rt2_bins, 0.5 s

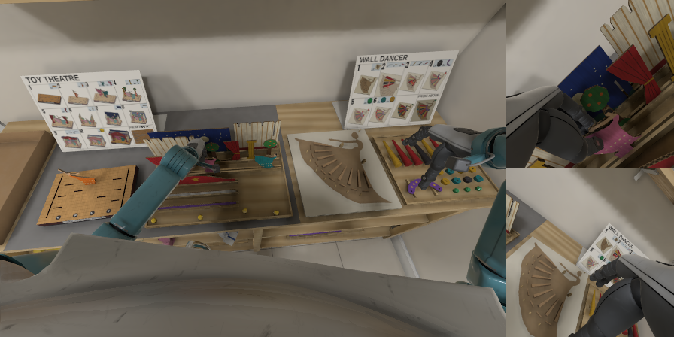R 395 -339 1074, 0 0 -100, 100 0 0, 96, tips 15 -12 123, 21 106 124, 4 106 125. L 468 232 860, 10 2 -100, -97 -21 -10, 0, tips 15 -39 124, 21 -52 125, 4 -54 124. Base. Head 7 60. Camera 100 8 1469, 50 6 -86, 12 -99 0

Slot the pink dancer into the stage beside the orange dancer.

0 128 128 128 128 128 128 0 128 128 128 128 128 128 128 128 128 128 128 186 128 128 128 255 128 127 128 128 129 128 128 129 129 128 128 128 128 128
